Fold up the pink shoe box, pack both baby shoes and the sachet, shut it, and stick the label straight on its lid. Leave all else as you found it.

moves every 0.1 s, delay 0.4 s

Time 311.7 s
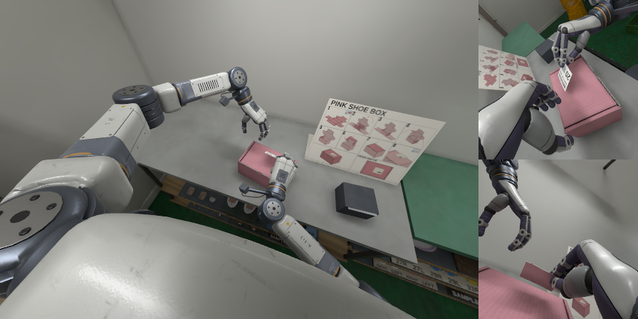C555 R540632342520557580535420548000t515540624i521550626m505550625r487547622l473549609e579633230 L515628372495600492412500548060t515490624i521416625m504416625r488415621l473413609e435571341 E521556

R500509501493501500500 L507506466504504506500
R499509500492501502500 L511507468504503508500
R498509499491500504500 L512509474505502509500e512493504
R498509498490500506500 L512511482505502508500
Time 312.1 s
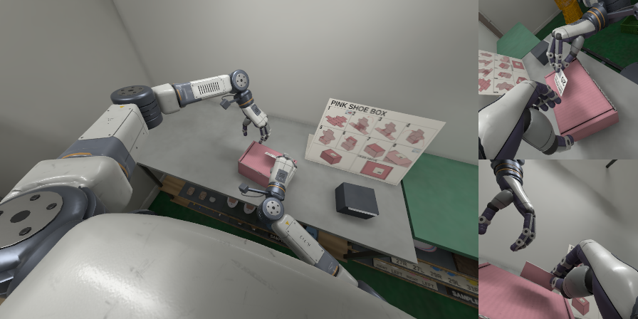C555 R540634342522560577535421551000t515540624i521550626m505550625r487547622l473549609e578633231 L516629365492600494415496552060t515490624i521416625m504416625r488415621l473413609e433571341 E521556

R499509498489500507500 L509512488504501507500
R499507498490500506500 L506513493503500504500
R499506499492500505500 L504513496502500503500
R500504500495500503500 L502513499
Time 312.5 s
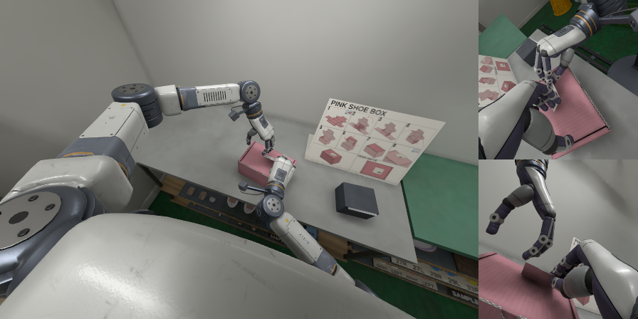C555 R539638341520569569538430560000t515540624i521550626m505550625r487547622l473549609e576634231 L520633355481598501418483555060t515490624i521416625m504416625r488415621l473413609e436569342 E521556

Rt501519493m500492496 L501512500
L500513500
R500499500 L500512500
L500508500
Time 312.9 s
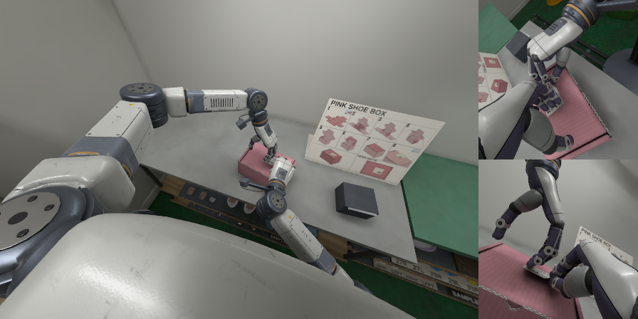C555 R539641340515577562543439567000t515540624i521550626m505550625r487547622l473549609e575634231 L521637353476597504419478554060t515490624i521416625m504416625r488415621l473413609e439570342 E521556

hold
Lm499499501
hold
Lm499498501
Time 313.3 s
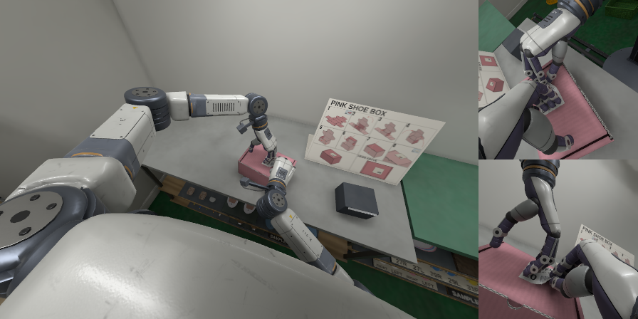C555 R539641340514578561543440567000t515540625i521550626m504550626r487547622l473549609e574634231 L522641353476597504419478554059t515490624i521416625m505416625r488415621l473413609e440572341 E521556

Rt501510497i500495498m500496498
Rt499500500i500501500m500499500 L499503501m499497501
R501500501t500498500i500502500m500502500r500502500l500502500 L499504501
R501499502t500496500i500504501m500504500r500505500l499504500
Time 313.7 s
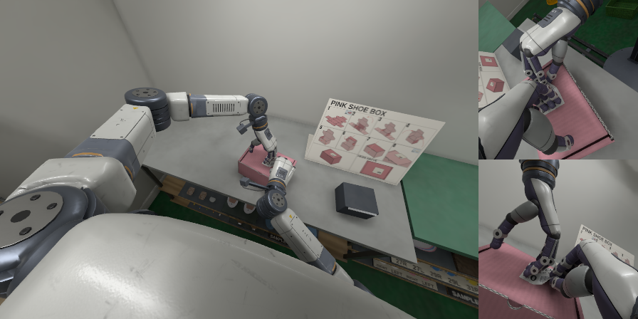C555 R539641341514578561543440567000t515540625i521550626m504550626r487547622l473549609e574634231 L522641353477597504419478554059t515491624i521416625m504417625r488415621l473413609e440572341 E521556

R502498504t500490499i500512500m500511500r500511500l499514501 Lm499496502
R502497504t500489499i500513501m500511500r500515501l499511500 L499504501
R502497504t500490499i500509500r500511500 Lm499495502
Rt499493499i500502499l501505500
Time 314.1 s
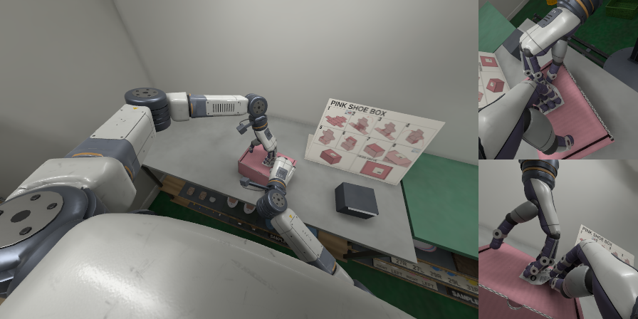C555 R539641341514578561543440567000t515538625i521553626m504552626r487549622l473551609e575634232 L522642353477597504419478554059t515491624i521416625m504417625r488415621l473413609e440573342 E521556

R501500501i500498499
Rt498498500 Lm499494502
Rt498500501 Lm499493502
Rt498501501
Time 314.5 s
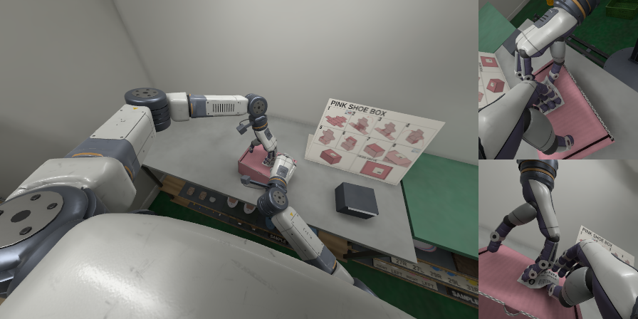C555 R540640342514578561543440567021t516527624i521564627m504562626r487563622l472562609e575634232 L522642353477597504419479554059t515491624i521416625m504418625r488415621l473413609e440573342 E521556

Rt499502501
R501500500t499503500 Lm499492502
R502500499t499503500
R502500498
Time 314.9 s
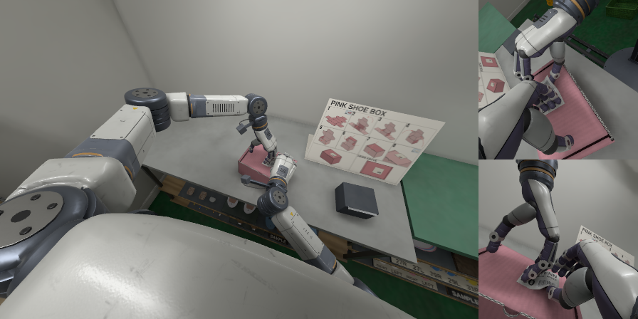C555 R540640342514578561543440567022t515525624i521562626m504563626r487563622l473565610e575634233 L522641353477597504419479554059t515491624i521416625m504417625r488415621l473413609e440573342 E521556

R503501497t499502500
R503500497 Lm500491501
R504500496e506499498
R505499495t497501499
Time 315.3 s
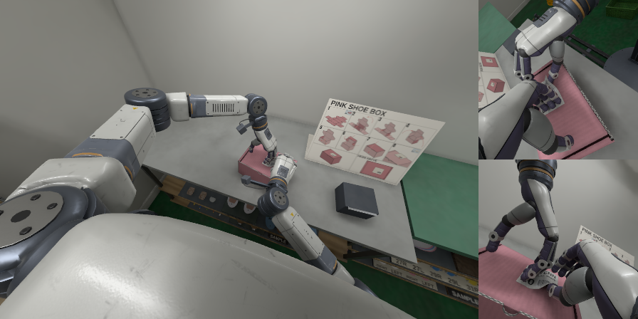C555 R540640341514578561543440567019t515528625i521562626m504563626r487563622l473565610e575634232 L522641353477597504419479554059t515491624i521416625m504417625r488415621l473413609e440573341 E521556

R506500495
R506500494 Lm499494502
R506500493t499501500 Lm498496502
R507501492
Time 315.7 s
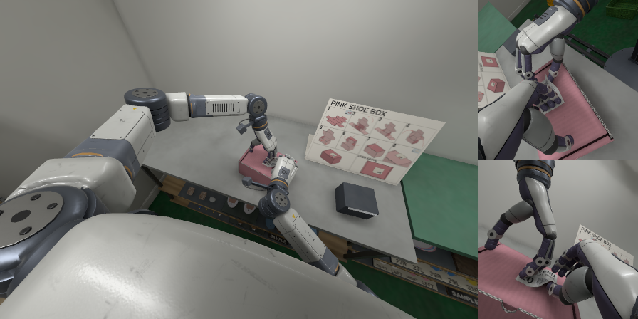C555 R541640340514578561543440567018t516529625i521562626m504563626r487563622l473565610e577634231 L522641353478597504419479554061t515491624i521416625m505414625r488415621l473413609e440573341 E521556

R508502491 Lm499497502
R508501491t501501500 Lm499497502
R507501492 Lm499498502
R505501495
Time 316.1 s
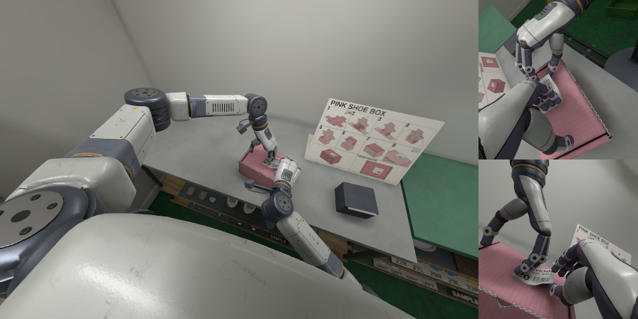C555 R543639338514578561543440567017t514530624i521562626m504563626r487563622l473565610e578634229 L522641353478597504419479554061t515491624i521416625m504413625r488415621l473413609e440573342 E521556

Lm499498501
R501501501 Lm499498501
Lm499499501
hold
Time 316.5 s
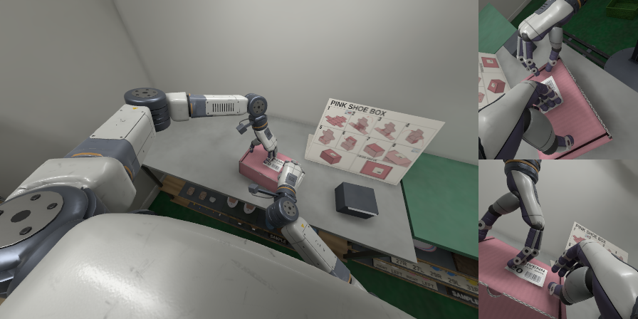C555 R546640334514578561543440567016t515531624i521562626m504563626r487563622l473565610e581633225 L522641353478597504419479554061t515491624i521416625m504414626r488415621l473413609e440573342 E521556

Lm499500501
hold
R500501503 Lm499500501
hold
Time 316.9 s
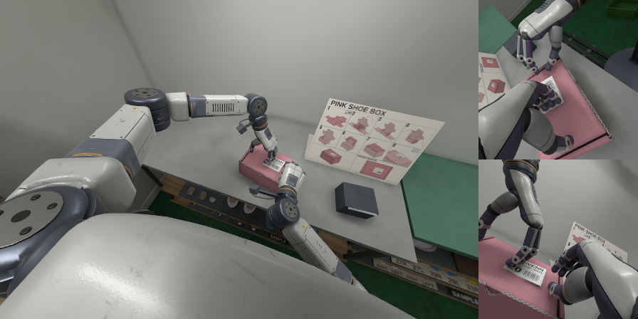C555 R546640334514578561543440567016t515531624i521562626m504563626r487563622l473565610e581633224 L522641353478597504419479554061t515491624i521416625m504414626r488415621l473413609e440573342 E521556

Lm499501500
hold
hold
hold
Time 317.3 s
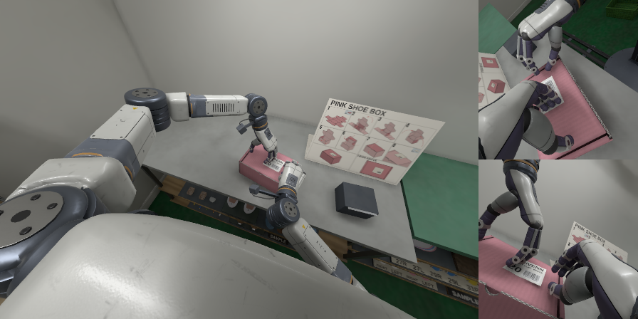C555 R546640334514578561543440567016t515531624i521562626m504563626r487563622l473565610e581633225 L522641353478597504419479554061t515491624i521416625m504414626r488415621l473413609e440573342 E521556

R499495498498500501500t500491500i500509500m500509500r500509500l500509500 Lm499502501
R500490495496501503500t500479500i500520500m500516500r500521500l498521500
R505488494492502505500t500479500i500521500m500521500l499521500
R510490494489502508500t500485500l500513499e504498506
R517493496486503510500r500505500l501504499e507497510 Lm500502502
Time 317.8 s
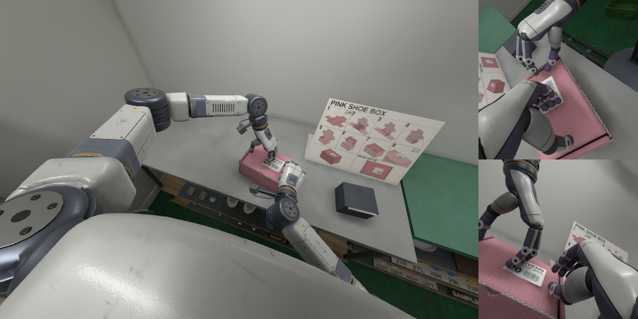C555 R546640334514578561543440567016t515531624i521562626m504563626r487563622l473565610e581633225 L522641353478597504419479555061t515491624i521416625m504414625r488415621l473413609e440573342 E521556

R521496497483503512500
R522501499481503513500
R521505502481503513500
R519508504482503512500
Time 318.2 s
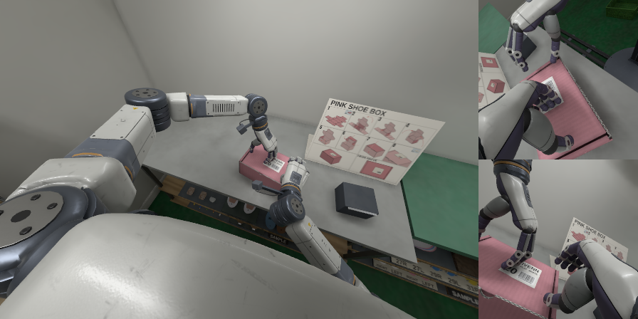C555 R548636331509585552549451572060t515509624i521584626m504584626r487584622l472587610e582633226 L522641353478597504419479554060t515491624i521416625m503415625r488415621l473413609e440573342 E521556

R517510505483503511500
R513513504487502509500
R509516504491502507500
R505518503495501504500e502499500 Lm500500501
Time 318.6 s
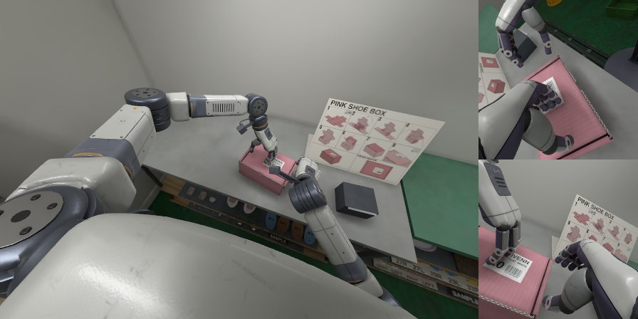C555 R555636330497595532557475578062t515508624i521585626m504585626r487585622l472587609e583632231 L522641353478597504419479554060t515491624i521416625m504416626r488415621l473413609e440573342 E521556

R501518503e502500497 Lm500500501
R498514503 Lm499500500
R496510503 Lm499500500
R494505505
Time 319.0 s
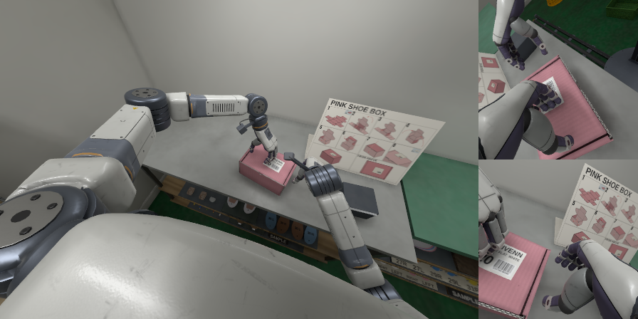C555 R560641330485598515562497579062t515508624i521585626m504585626r487585622l472587609e584631235 L522641353478597504419479554060t515491624i521416625m504416626r488415621l473413609e440573342 E521556

R494503505 L497505502
R496501504 Lm500500501
hold
hold
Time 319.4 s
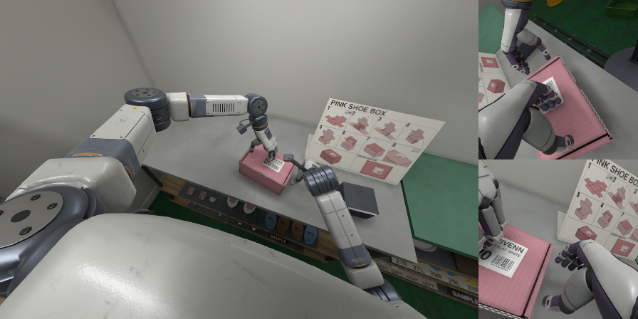C555 R560647331484598513562500579062t515508624i521585626m504585626r487585622l472587609e583631234 L522641353478597504419479554060t515491624i521416625m504416625r488415621l473413609e440573342 E521556

hold
L507507495497501497500
L517508488494501493500
L524508482495501493500m500498501e510510498
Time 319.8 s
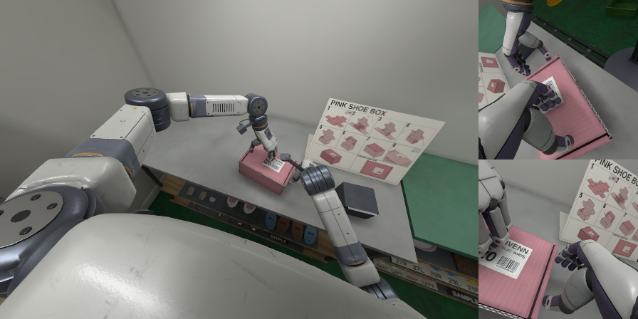C555 R558647332484598513562500579062t515508624i521585626m504585626r487585622l472587609e583631235 L522641353478597504419479554060t515491624i521416625m504415625r488415621l473413609e440573342 E521556

L524505480m500493502
L524504480m500491502r499498501
L521503481m500490502
L513497488m500488502
L500492497499500501500m500488502
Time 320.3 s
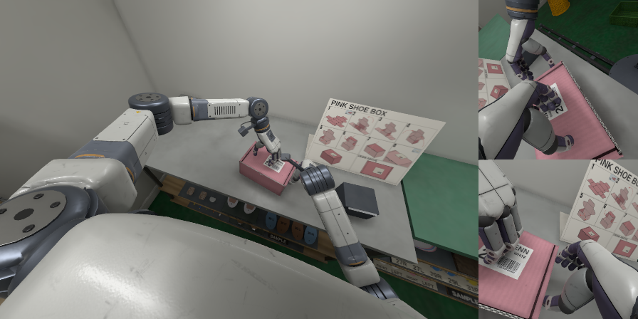C555 R559647332484598513562500579062t515508624i521585626m504585626r487585622l472587609e583631235 L528642349485599499418488556057t515491624i521416625m504422624r488416621l473413609e442576341 E521556

L483490507
L469491513m500501500
L462498514m500505499r501501500e469494498
L465504512m500505499
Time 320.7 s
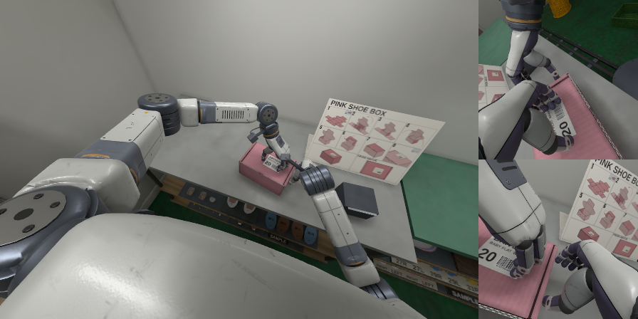C555 R558647332484598513562500579062t515508624i521585626m504585626r487585622l472587609e583631235 L535642343485599500418488556059t515491624i521416625m504418625r487415622l473413609e446576341 E521556

L477511507m500503499
L492514502
L507511495m500501500
L517505489
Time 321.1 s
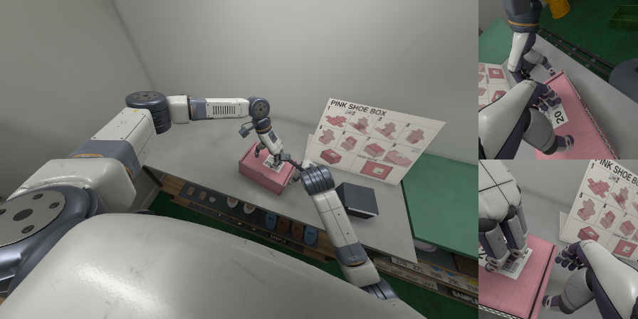C555 R558647332484598513562500579062t515508624i521585626m504585626r487585622l472587609e583631235 L524640347485599499418488556061t515491624i521416625m504413626r487415622l473413609e436574340 E521556

L523504485r499497500
L526504483m500495502
L525504483m500494502r499496500e522500503
L523503484m500492502
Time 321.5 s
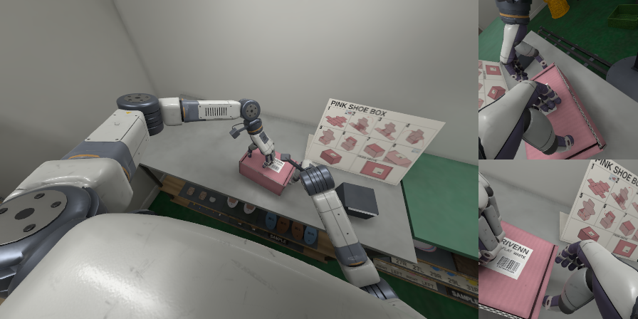C555 R559647332484598513562500579062t515508624i521585626m504585626r487585622l472587609e583631235 L521643348486599499418489556059t515491624i521416625m504419624r488417622l473413609e435575340 E521556

L514497490m499491502r500496500
L503491499m499490502r500497500
L490489516m499492501r500499500
R499500500 L481491531m501500500r500501500
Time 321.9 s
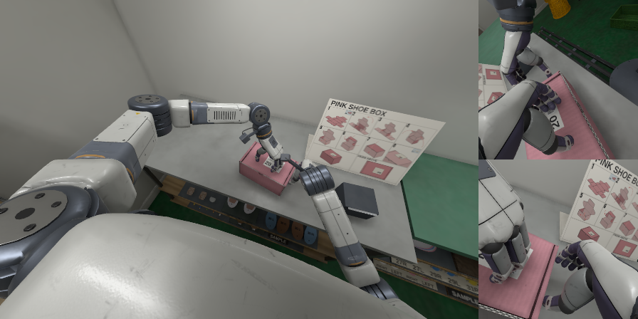C555 R559647332484598513562500579062t515508624i521585626m504585626r487585622l472587609e583631235 L529643342486599499418489556057t515491624i521416625m504421624r487417621l473413609e441576340 E521556

L478497538m501504499r500502500
L481504536
L489511522
L497514509m500501500
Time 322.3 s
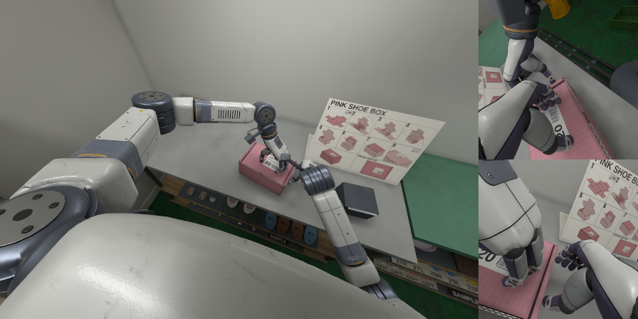C555 R558647332484598513562500579062t515508624i521585626m504585626r487585622l472587609e582631235 L531640341485599499418488556062t515491624i521416625m503411626r487413622l473413609e442575341 E521556

L508510495
L516506489e512500501
L522504485
L525504484m499494502
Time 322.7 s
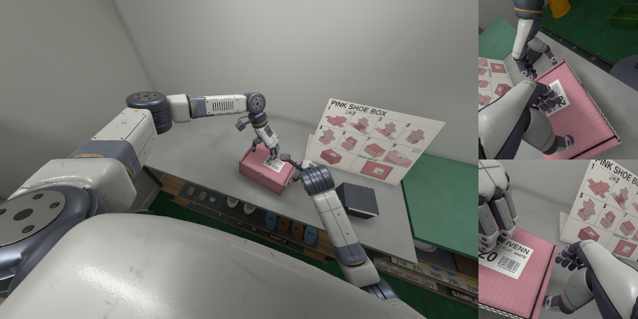C555 R558647332484598513562500579062t515508624i521585626m504585626r487585622l472587609e583631234 L524642354485599498418489556060t515491624i521416625m504415625r487415622l473413609e440576340 E521556

L526504483m499493502r500498500
L523503483m499491502r500497500
L514497489m499490502
L502491498m500489502r500498501
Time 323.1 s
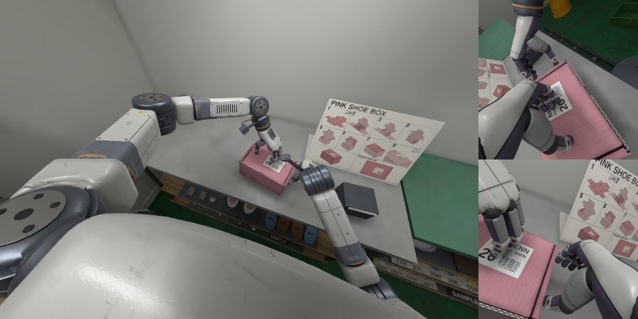C555 R558647332484598513562499579062t515508624i521585626m504585626r487585622l472587609e583631235 L529642352486599499418489556058t515491624i521416625m504421624r487417621l473413609e444576341 E521556

L488489513m500491502r500500501
L477491524m501501500r500501500
L472498529m500505499e485494501
L475504527
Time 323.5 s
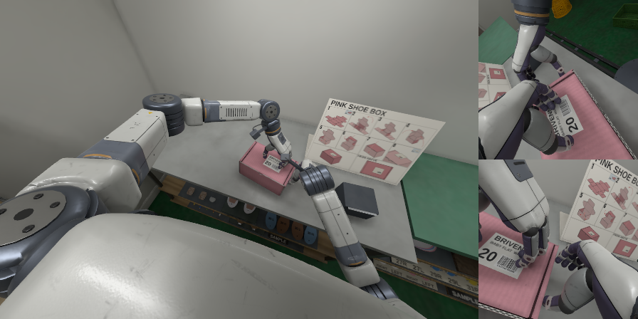C555 R558647332484598513562500579062t515508624i521585626m504585626r487585622l472587609e582631235 L537642346485599499418488556061t515491624i521416625m503415626r487414621l473413609e449576341 E521556

L484511518
L495514507m500501500
L508510496
L517506489
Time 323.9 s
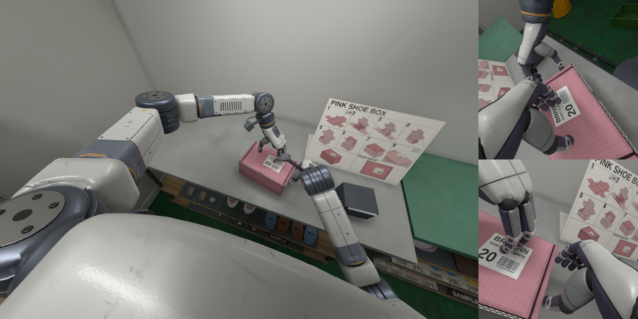C555 R558647332484598513562500579062t515508624i521585626m504585626r487585622l472587609e583631235 L529639354485599499418488556061t515491624i521416625m504414626r487415622l473413609e444574341 E521556

L523505485
L525504483m500493502
L526504482m500492502
L524503483m500491502
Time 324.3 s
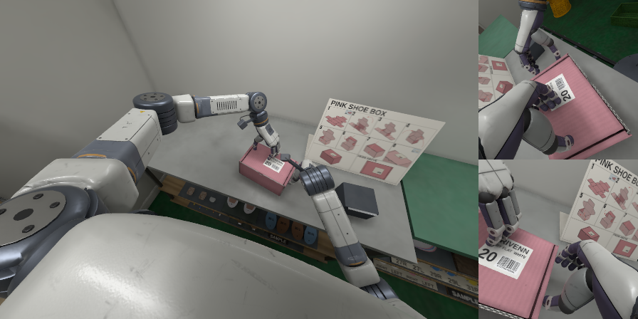C555 R558647332484598513562500579062t515508624i521585626m504585626r487585622l472587609e583631235 L527642357485599499418489556058t515491624i521416625m504419624r487415622l473413609e444576341 E521556

R503499499 L515497489m500490502e511495501
R506496497 L504489495m500489502
R510487492 L489480504m500491502
R511479488 L480475508m500501500
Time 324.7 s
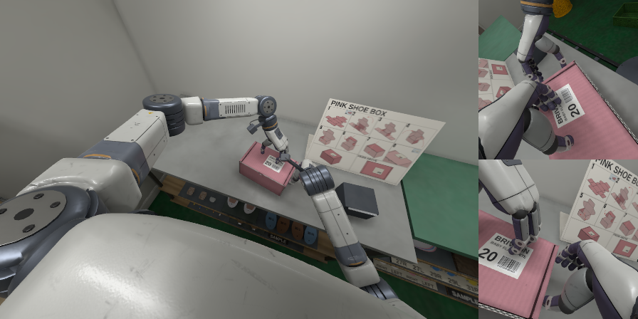C555 R558647332484598513562500579062t515508624i521585626m504585626r487585622l472587609e583631235 L537642351486599499418489556057t515491624i521416625m504421624r487415621l473413609e452577341 E521556

R508482490 L483481506m500505499
R503491495 L492491502
hold
hold
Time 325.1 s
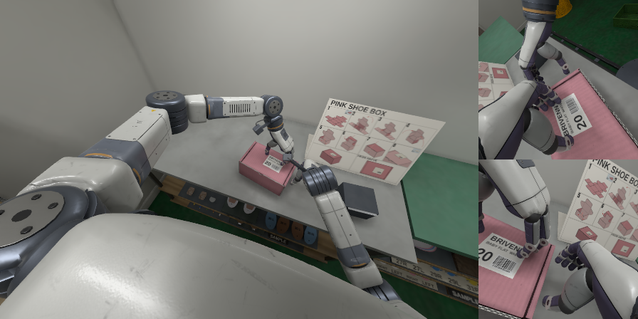C555 R560645330484598513562500579062t515508624i521585626m504585626r487585622l472587609e584631233 L537639349485599499418488556063t515491624i521416625m504410626r487415621l473413609e451574341 E521556

hold
hold
hold
R499499499
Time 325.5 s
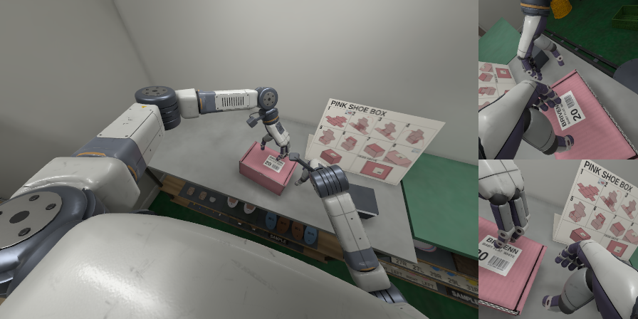C555 R562641328484598513562500579062t515508624i521585626m504585626r487585622l472587609e586630233 L533634351485599499418488556060t515491624i521416625m504415625r487415621l473413609e447572342 E521556

hold
hold
hold
R501496497t500495500i500506500m500506500r500506500l500505499 L488497505t500506500i500494500m500495500r500494500l500498500
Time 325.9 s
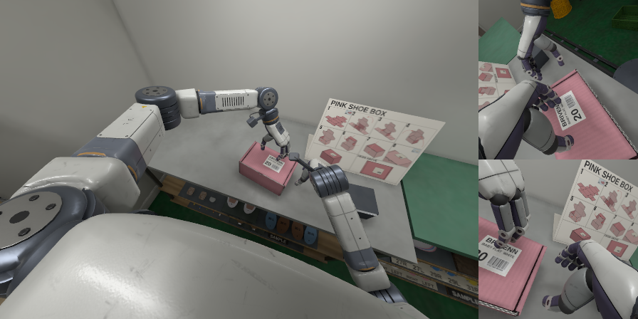C555 R562641328484598513562500579062t515508624i521585626m504585626r487585622l472587609e586630233 L533634351485599499418488556060t515491624i521416625m504415625r487415621l473413609e447572342 E521556

R503491493t500494500i500507500m500507500r500507500l500506498 L475493512t500507500i500492500m500493500r500493500l500496499
R506484489 L460488520r500494500
R508479486 L451485523t500503500e464489498
R510475483 L446484527l500499500e461487496
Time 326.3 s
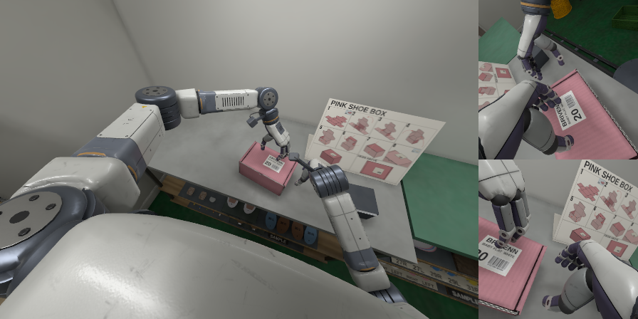C555 R562641327484598513562500579062t515508624i521585626m504585626r487585622l472587609e586630233 L533634351485599499418488556060t515491624i521416625m504415625r487415621l473413609e447572342 E521556

R510474482 L445484526e464488495
R510476483 L446484526e466490493
R509479485 L448484525l500499500e470490493
R506485489 L458488521
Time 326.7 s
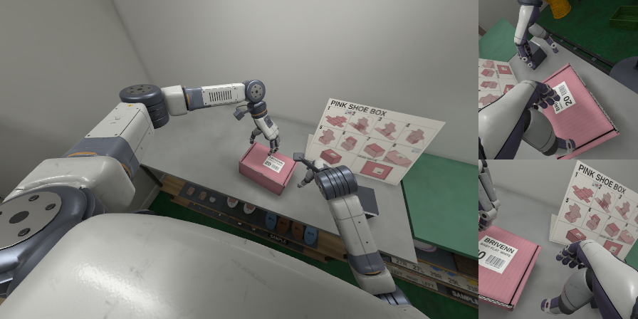C555 R565634323484598513562500579074t515502624i521591626m504592626r487592622l473590609e588629232 L518629359485599499418488556074t515498624i521408625m504408625r487408622l473409608e433568341 E521556

R504489492 L469491516l500498499
L484495509
R502498499 L494498503
hold
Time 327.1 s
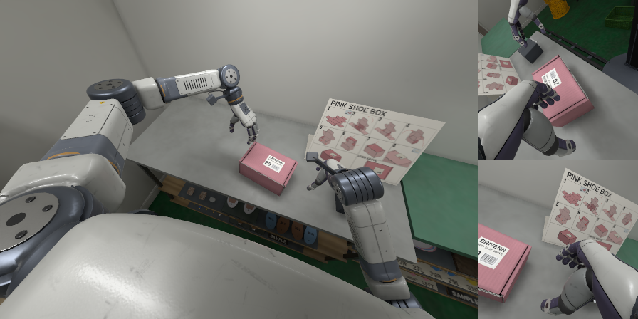C555 R568625317484598514562499579075t514502624i521592626m504592626r487592622l473590609e592628231 L498623369485599499418488556075t515498624i521408625m504408625r487408622l473408608e421565338 E521556

hold
hold
hold
hold
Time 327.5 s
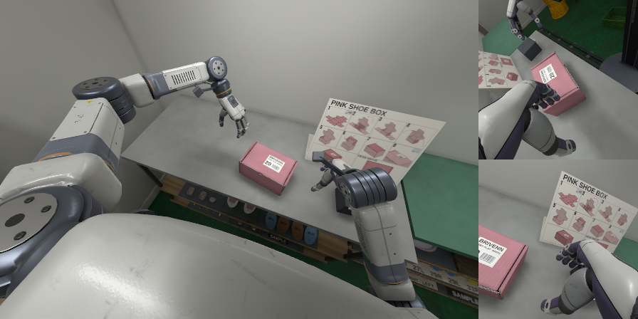C555 R569623315484598513562500579075t514502624i521592626m504592626r487592622l473590609e592628232 L492621372485599499418488556075t515498624i521408625m504408625r487408622l473410609e419564338 E521556

hold
hold
hold
hold
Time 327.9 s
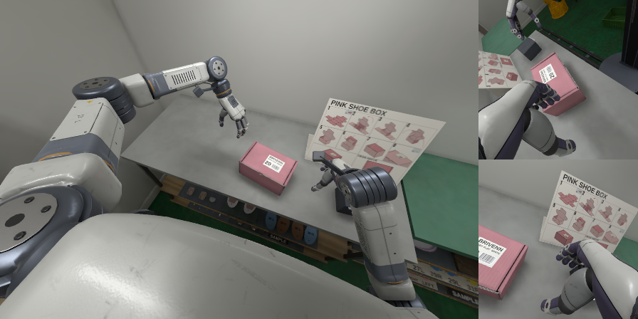C555 R569623315484598513562500579075t514502624i521592626m504592626r487592622l473590609e592628232 L492621372485599499418488556075t515498624i521408625m504408625r487408622l473410609e419564338 E521556

hold
hold
hold
hold
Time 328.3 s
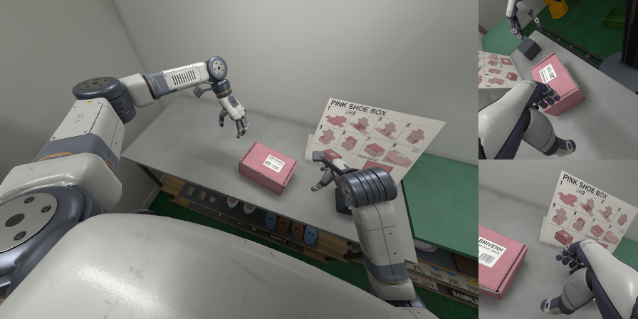C555 R569623315484598513562500579075t514502624i521592626m504592626r487592622l473590609e592628232 L492621372485599499418488556075t515498624i521408625m504408625r487408622l473410609e419564338 E521556

done
